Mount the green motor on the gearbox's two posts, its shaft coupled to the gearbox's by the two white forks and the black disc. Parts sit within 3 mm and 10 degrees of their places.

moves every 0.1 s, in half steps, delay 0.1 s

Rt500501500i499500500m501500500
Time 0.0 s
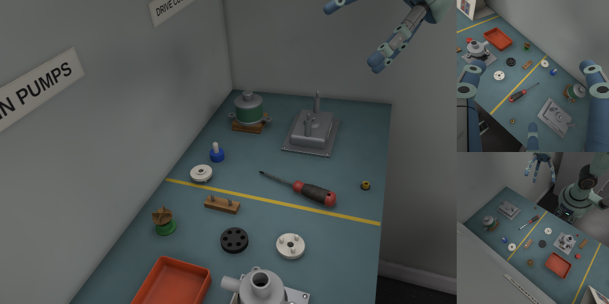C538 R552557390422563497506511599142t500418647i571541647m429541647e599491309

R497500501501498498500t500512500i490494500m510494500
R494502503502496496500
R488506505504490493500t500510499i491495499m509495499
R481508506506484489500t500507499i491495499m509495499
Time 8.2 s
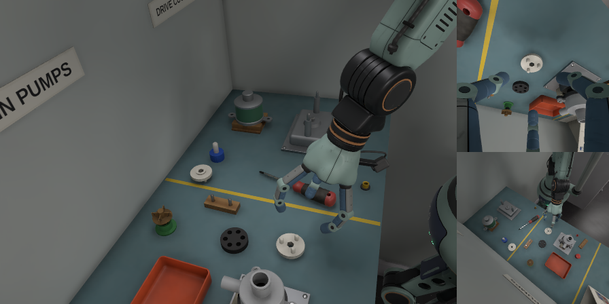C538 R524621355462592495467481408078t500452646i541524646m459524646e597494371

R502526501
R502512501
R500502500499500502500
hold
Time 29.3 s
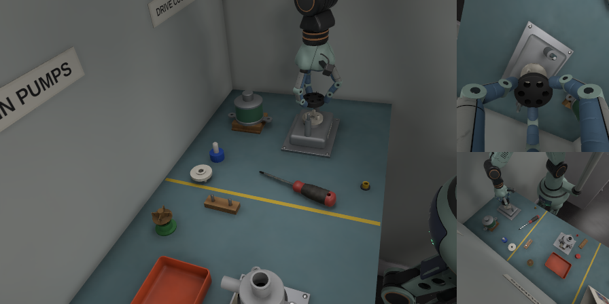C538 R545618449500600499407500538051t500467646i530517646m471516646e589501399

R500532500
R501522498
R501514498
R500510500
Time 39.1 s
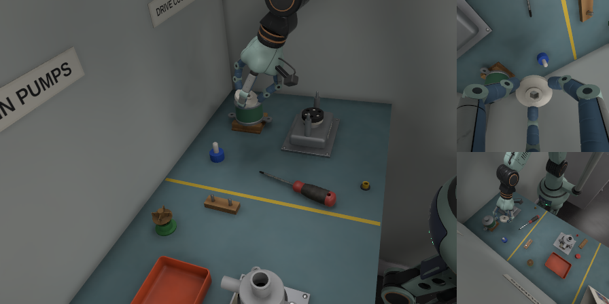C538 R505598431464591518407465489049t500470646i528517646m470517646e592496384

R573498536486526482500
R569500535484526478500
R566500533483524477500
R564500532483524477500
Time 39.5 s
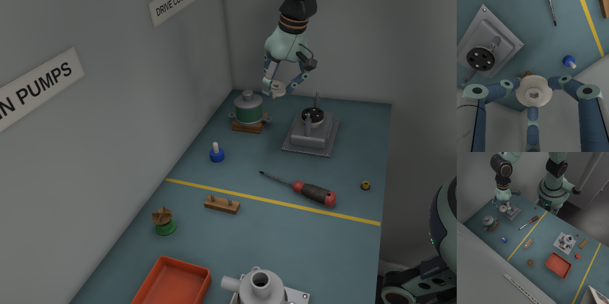C538 R522598438479597513403478511049t500470646i528517646m470517646e596495385

R566504533483524477500
R567512534486526479500
R569522535486526482500
R556536528490522487500
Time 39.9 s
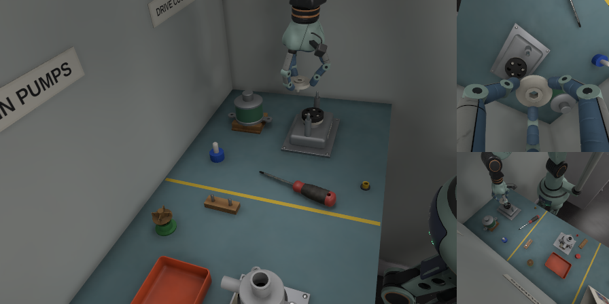C538 R539601446498600502406497534049t500470646i528517646m470517646e594497391

R538544519495514494500
R521538509500508497500
R508524503
R501512498i474488489m527486488
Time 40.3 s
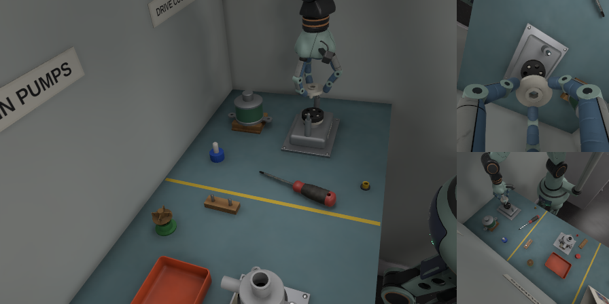C538 R545608449500600500408500540049t500470646i528517646m470517646e593498394

R498504499
hold
R500500500
hold
R500506500
R500512500
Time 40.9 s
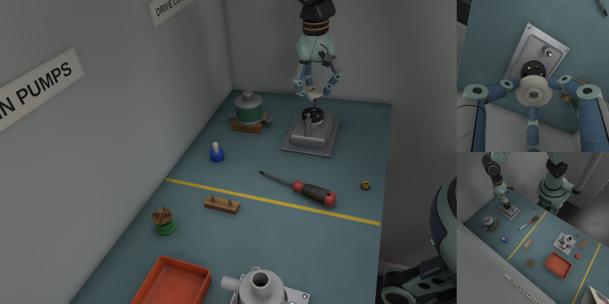C538 R545609449500600500408500540049t500470646i528517646m470517646e592499395

R501524498499498502500
R502534497500498503500
R502540497502498501500
R501538498502498501500i473489488
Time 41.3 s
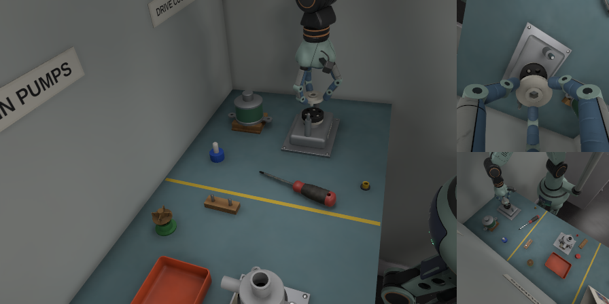C538 R545614449500600500408499539049t500470646i528517646m470517646e591500396

R500530500
R500520500
R501514498
R500510500
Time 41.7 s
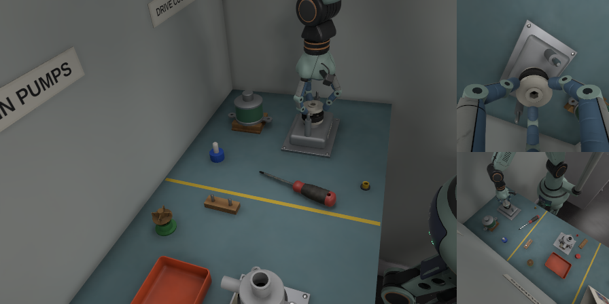C538 R545621449499600501408499539049t500470646i528518646m470517646e588501399

R500510500
R500510500
R500508500
R500508500
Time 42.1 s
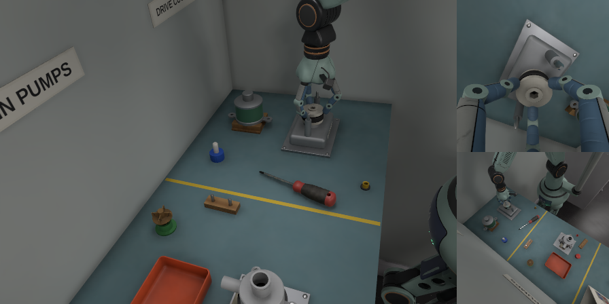C538 R545624449499600501408499539049t500470646i528518646m470517646e587502400

hold
Ri474488488m528487488
hold
Rt499515495i476489490m526489489
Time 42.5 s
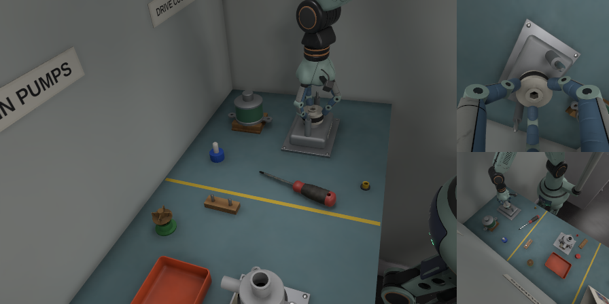C538 R545624449499600501408499539046t500471645i527517646m471516646e587502400

Rt499512496i478490491m524490490
Rt500509497i484493494m518492493
Rt500504498i494498498m507497498
Rt500500499i500501500m499500500
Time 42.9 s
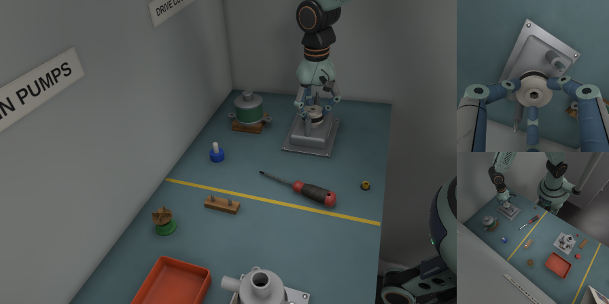C538 R545624449499600501408499539046t500472646i527516646m471517646e587502400

Rt500497500i502502500m497501500
Rt500495500i503503500m496502500
Rt500489501i507504500m494504500
Rm496503500
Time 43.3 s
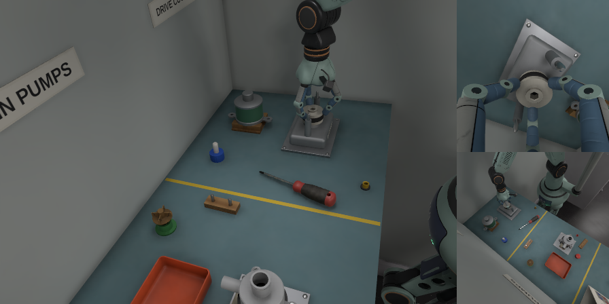C538 R545624449499600501408499539051t500469645i529518646m468518646e587503400

Ri504501501
R500498500t500493501i506502501m496503501
R500490500t500483501i515508501m486508501
R500478500t500481500i517510500m483510500
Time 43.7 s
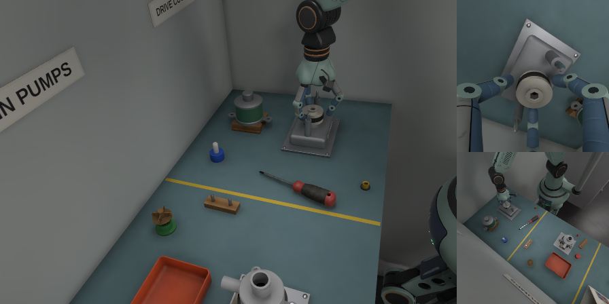C538 R545624449499600501408499539067t500459646i536521646m464521646e587502400

R500456500
R499436502500498500500
R488420506503494502500t500498500m498501500
R474416510507488508500t500499500
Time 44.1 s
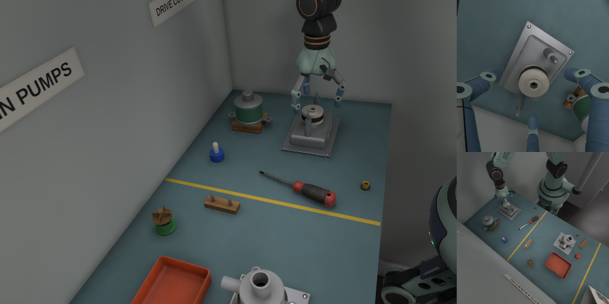C538 R545615449499600501408499538104t500440646i552530647m448530646e591500396

R462434514513482513500
R457460517519480517500
R453476519523478520500
R453486519523478520500
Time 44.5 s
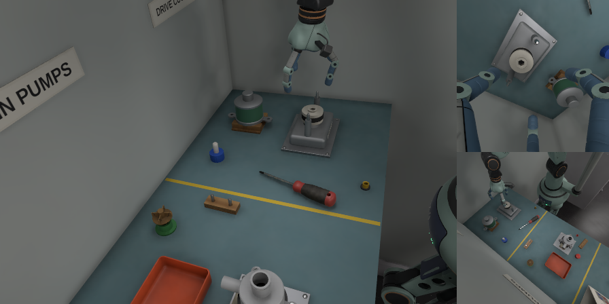C538 R536600452487598512404485524105t500439646i552531647m447530647e596496390

R450492519523476520500
R447498523522474517500
R440504525521474511500
R434512527521472506500
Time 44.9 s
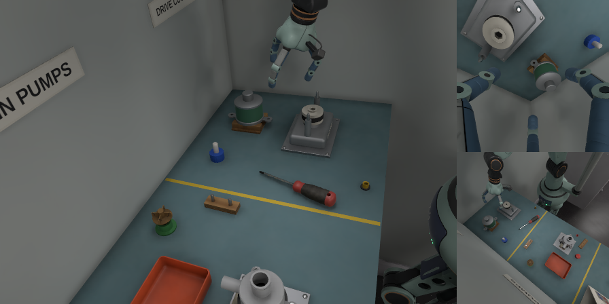C538 R526599457473593523404471505105t500439646i552531647m447530647e596496389

R439528524516474502500
R451540521512480501500
R473536512506488499500
R489528504503494500500
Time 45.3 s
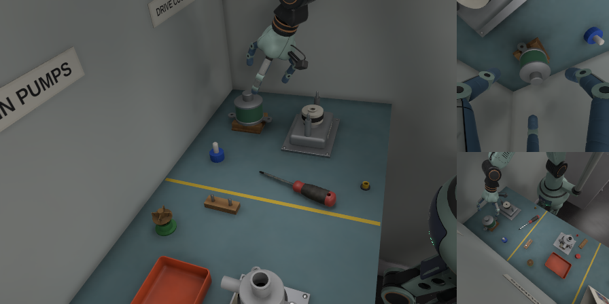C538 R512605462466590528406470483105t500439646i552531647m447530647e586501396

hold
R501504498
R501500498500500500500
hold
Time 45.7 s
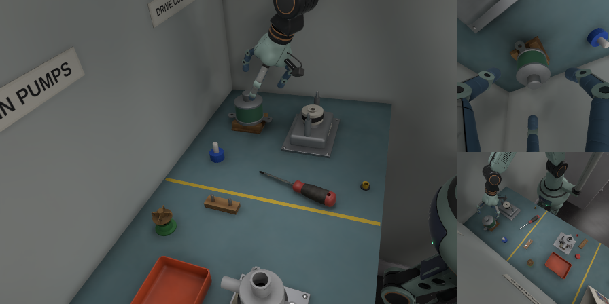C538 R511607462465589529407470481105t500439646i552531647m447530647e586502397

hold
R498502503498500496500
R494504508495500494500
R485508513490500490500
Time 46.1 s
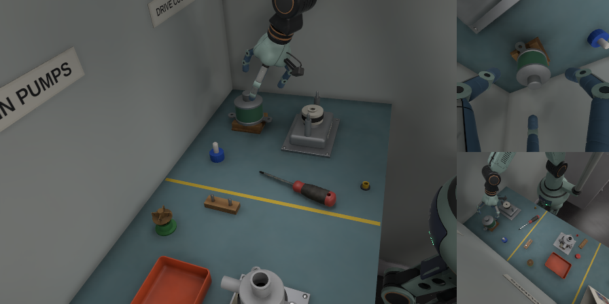C538 R511608463468591527406472481105t500439646i552531647m447530647e584503398

R478514519487500485500
R473518525483500479500
R471524528481500475500
R472528526480500474500
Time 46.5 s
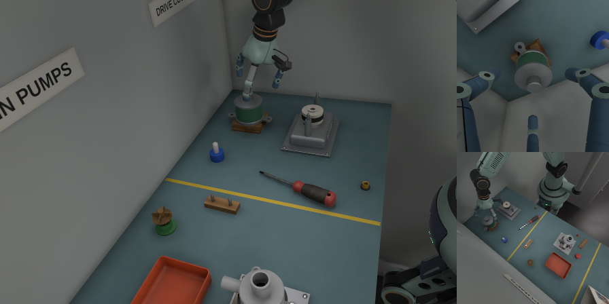C538 R506611467480596517403482484105t500439646i552531647m447530647e578509404

R476532522478500476500
R483542515481500478500
R491550508487500485500t500501500i499499500
R495546504493500492500t500505500i494496500m506497500
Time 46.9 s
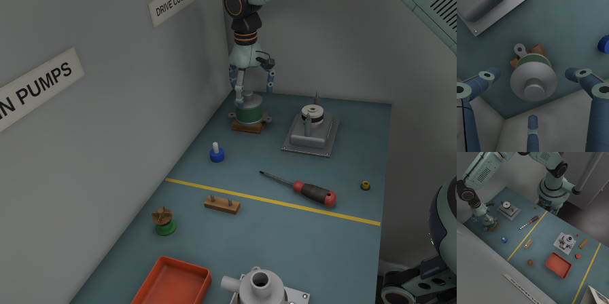C538 R502619471497600502401498485105t500439646i552531647m447530647e566524415

R499538502t500502500i498499500m502499500
R500530500t500506500i493496500m507496500
R500520500t500499500i501501500m499500500
Rt500499500i502501500
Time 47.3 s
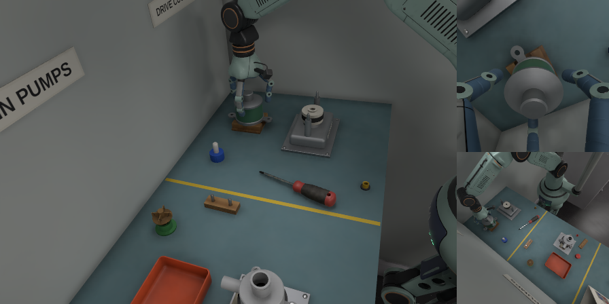C538 R502627471499600501401499485094t500444646i547527647m452528647e562530418

R500504500
hold
Rt500512500i490494500m510494500
hold
Rt500510500i490494500m510494500
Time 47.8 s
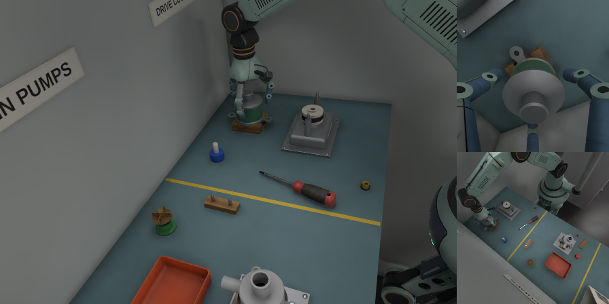C538 R502628471499600501401499485094t500445647i548528647m452528647e562530418

Rt500502500i499499500m501499500
Rt500510498i486492497m513493497
Rt500522495i472483492m527485492
Rt500530491i462478484m536480485
R500498500i463478485
Rt500528492m534481486
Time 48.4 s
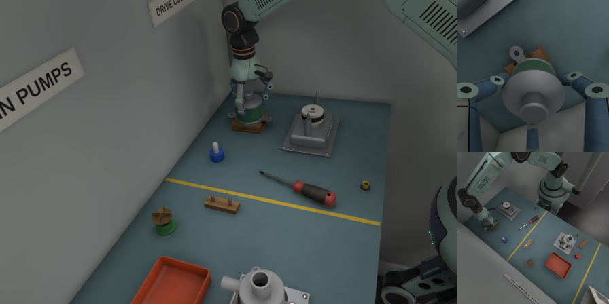C538 R502628471499600501401499485074t500456646i540523646m462522646e562530418

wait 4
R500496500
hold
hold
R500486500
R500474500
R500448500
R503426500
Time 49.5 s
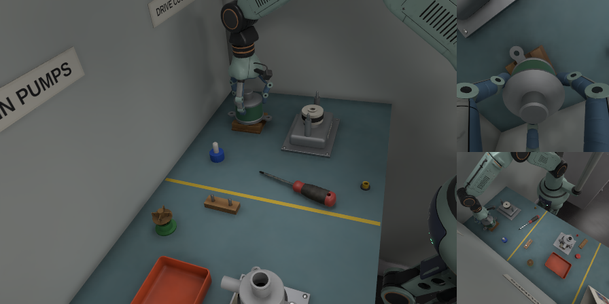C538 R502626471499600501401499485074t500456646i540523646m462521646e562530418

R508406496502510504500
R513410493505522506500
R519426489509530512500
R523446487511530516500
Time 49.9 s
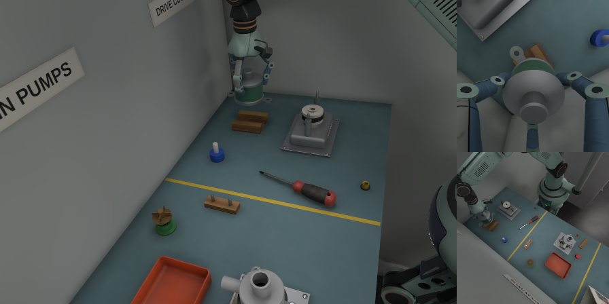C538 R504608470494600505400494499073t500456646i540523646m462521646e569519412

R525454487509530517500
R527460485509530517500
R528466484508532519500
R529470482507532518500
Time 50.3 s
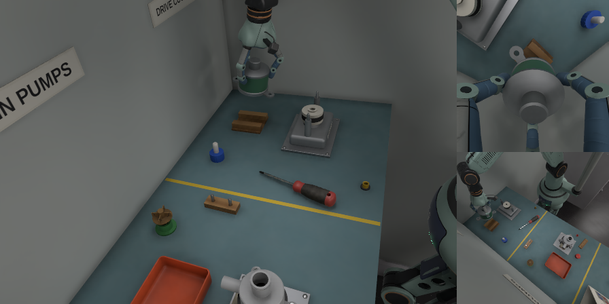C538 R509601467483597515404480521073t500455646i540523646m462521646e579508403

R531472483503532515500m535482486
R531474483501532516500
R533476483499534514500
R535478481497534513500
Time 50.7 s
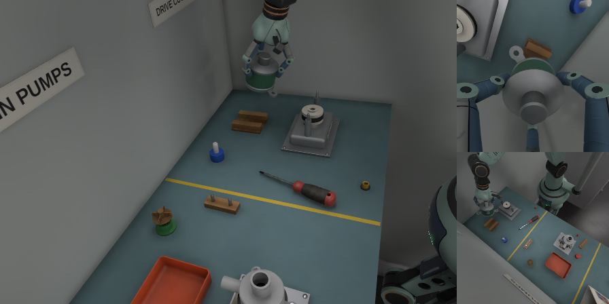C538 R514597465476595520414470541073t500455646i540522646m462521646e586502398

R535480481495534509500
R535482481491534505500
R535484481488534503500
R533486483486534499500
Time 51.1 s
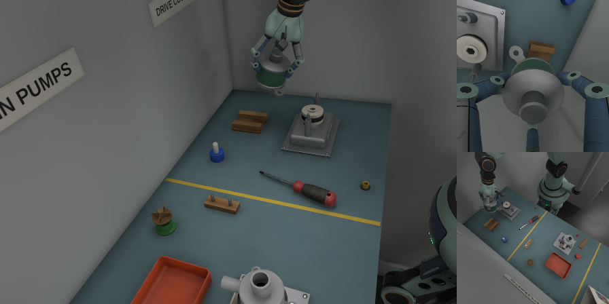C538 R522595461476595521430468563073t500455646i541522646m462521646e592498393

R532488484484532495500
R532488484485532493500
R531488483483532492500
R533490483483532489500
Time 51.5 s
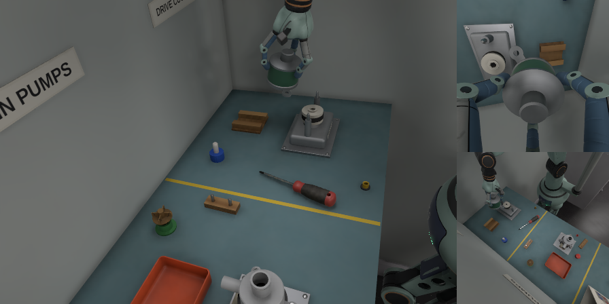C538 R530594457485598514450481584073t500455646i540522646m462521646e594497391

R533492483485530491500
R535492481486530489500
R537494481486532489500
R540500481487532490500
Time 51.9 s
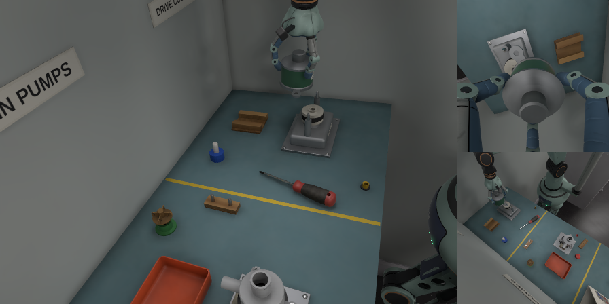C538 R536594453494600506467493594073t500455646i540523646m462521646e594497392

R537510481490526493500
R531518483494520495500
R517518491497512498500
R506516495
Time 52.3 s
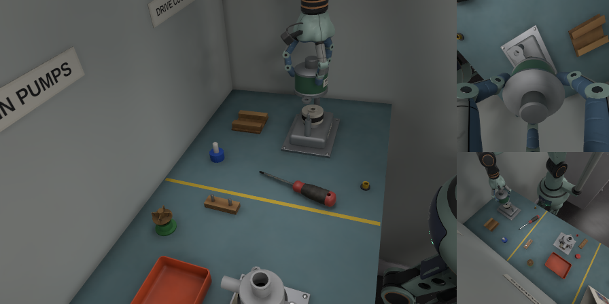C538 R544599450500600500485500599073t500455646i540523646m462522646e595497392

R501506498
hold
hold
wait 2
R502496497
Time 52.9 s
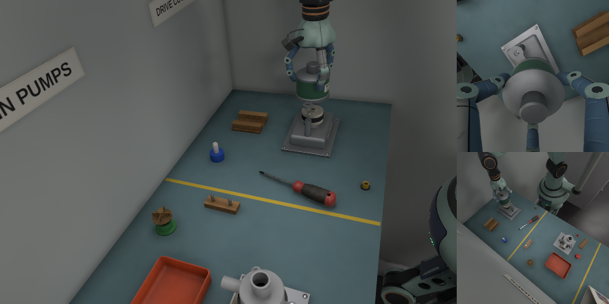C538 R544601450500600499485501599073t500455646i540523646m462522646e595497392

R505502496503502500500
R505510496
R504514498502502501500
R502512497
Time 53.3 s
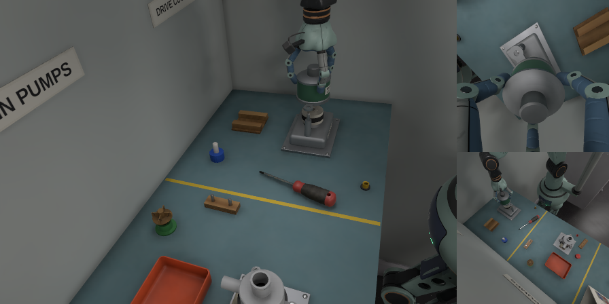C538 R545604449500600501486499599073t500455646i540523646m462522646e594497392

R501504498
R501502498
R500502500
R500504500
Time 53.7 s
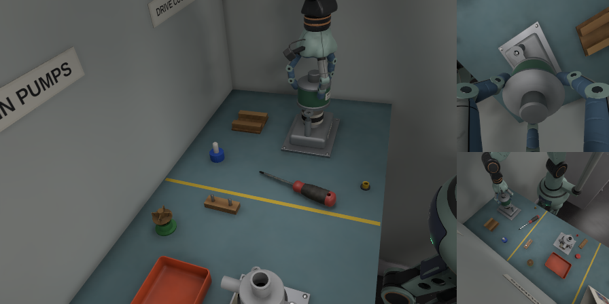C538 R545607449500600501487499599073t500455646i540523646m462522646e594498393

R501504498
R501504498
R501502498
R500502500
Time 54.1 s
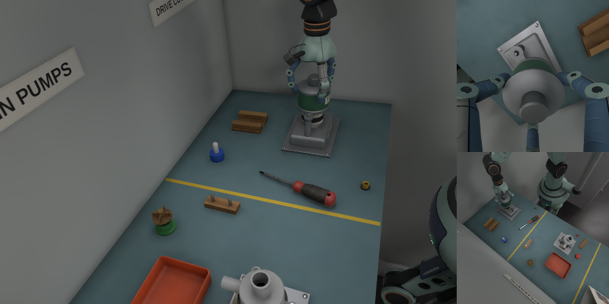C538 R545610449500600501487499599073t500455646i540523646m462522646e592499395

R500500500
R501496498
hold
hold
R501504498t500515497i480489495m518490495
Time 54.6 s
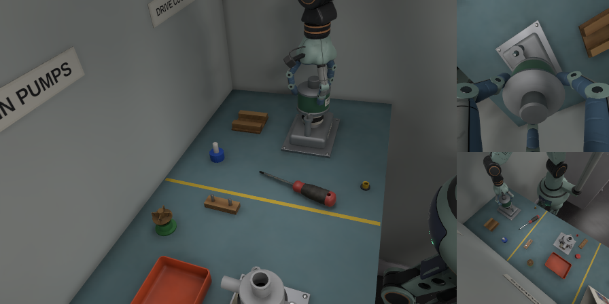C538 R545611449500600501487499599073t500455646i540523646m462522646e592499395

R500502500t500501500i500500501m501500500
R500500500t500498500i502501500m498501500
R500498500t500496500i503501500m497502500
Rt500490500i508504500m491505500
R500496500t500483500i514508500m485509500
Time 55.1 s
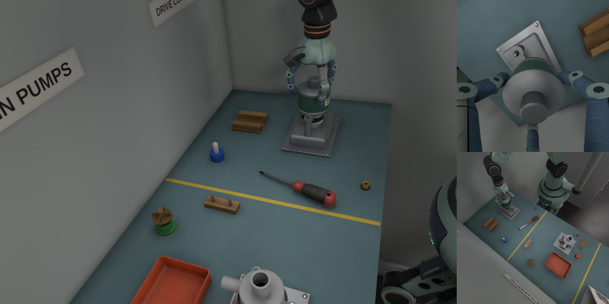C538 R545611449500600501487499599079t500453646i543524647m460523646e592499395

R500490500t500488500i509506500m488507500
R500480500m494504500
R500464500
R501450498
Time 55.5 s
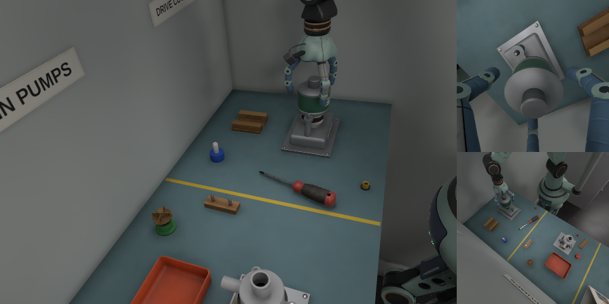C538 R545609449500600501487499599108t500438646i554531647m447531647e593498394

R504436495505500504500
R509430492510500510500
R514444485515500517500
R516462482520500520500
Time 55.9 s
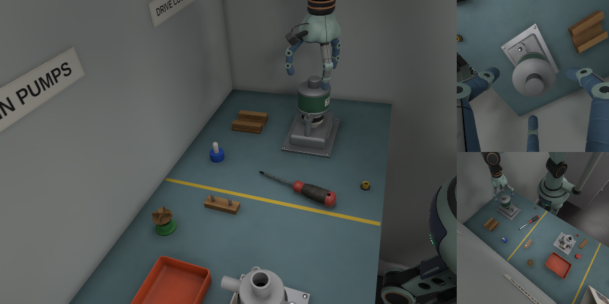C538 R546596448496600505487495599108t500438646i554531647m446531647e600494387

R521472479524500521500
R526476472523500520500
R532482464516500515500
R536488462508500509500
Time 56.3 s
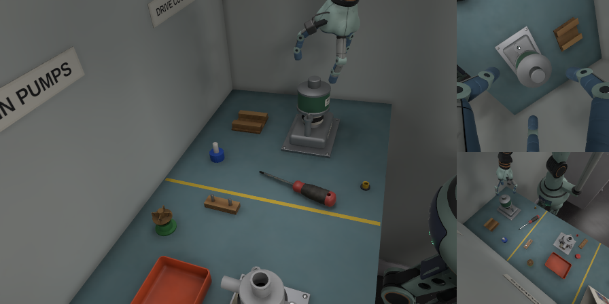C538 R550588444481596521489477597108t500438646i554531647m446531647e613491372

R529494472
R518498483
R506502492
R502502497500500500500
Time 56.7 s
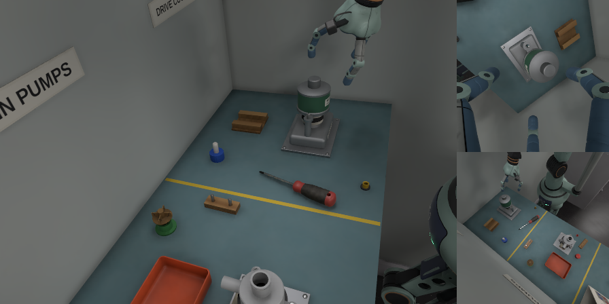C538 R556587438476594524490473596108t500438646i554531647m446531647e621490363

R500500500
hold
hold
hold
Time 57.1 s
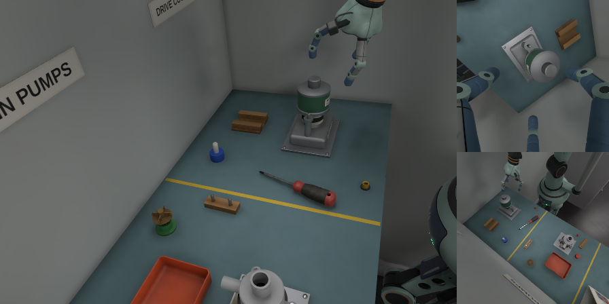C538 R556587437476594524490473596108t500438646i554531647m446531647e622490362

hold
R500502500
hold
hold
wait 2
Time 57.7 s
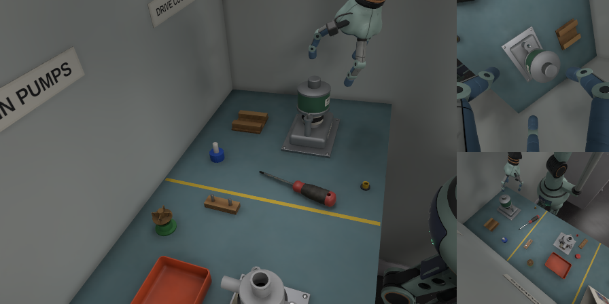C538 R556587437476594524490473596108t500438646i554531647m446531647e622490362

hold
hold
hold
hold
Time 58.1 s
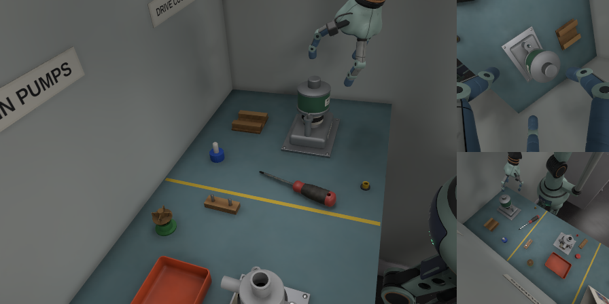C538 R556587437476594524490473596108t500438646i554531647m446531647e622490362

hold
hold
hold
hold
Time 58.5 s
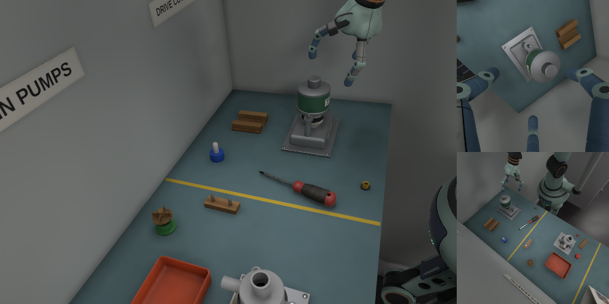C538 R556587437476594524490473596108t500438646i554531647m446531647e622490362

done
